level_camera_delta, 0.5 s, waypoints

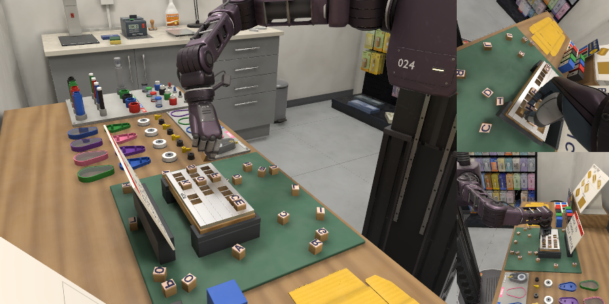R -47 376 719, -15 97 21, 40 25 -88, 4, tips 13 28 104, 13 52 105, 5 37 52, -9 35 47, -18 34 43. Base. Camera 491, 0 46 89, 100 0 0

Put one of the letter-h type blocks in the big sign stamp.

R500501501500499501496t501511496i502490496m500500500r500500500l500500500 B500500500
